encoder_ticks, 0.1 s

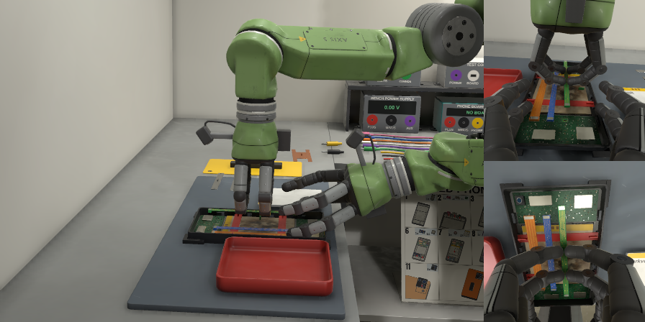R joints -20 -8 60 40 143 113 -106, 489 -46 33, 0 0 -100, -1 -100 0, 1, tips 18 -8 130, 18 8 130, -18 9 130, -18 -8 130. L joints -64 -22 21 79 86 73 -15, 429 -42 46, 94 -1 -33, 0 -100 3, 97, tips 18 56 147, 18 -56 147, -18 -57 147, -18 56 146. Torso joints 764. Base. Camera 428 1026 379, 7 -97 -24, -100 -8 1
1816,1953,2735,2504,3675,3328,843,1,18,-8,130,18,8,130,-18,9,130,-18,-8,130,1314,1797,2289,2952,3026,2873,1872,97,18,56,147,18,-56,147,-18,-57,147,-18,56,146,764,0,0,2048

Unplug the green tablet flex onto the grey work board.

1850,2002,2713,2481,3672,3335,880,0,18,-7,129,18,4,128,-18,5,128,-18,-4,128,1315,1803,2285,2939,3024,2879,1860,97,18,57,147,18,-56,146,-18,-58,146,-18,56,147,763,0,0,2048
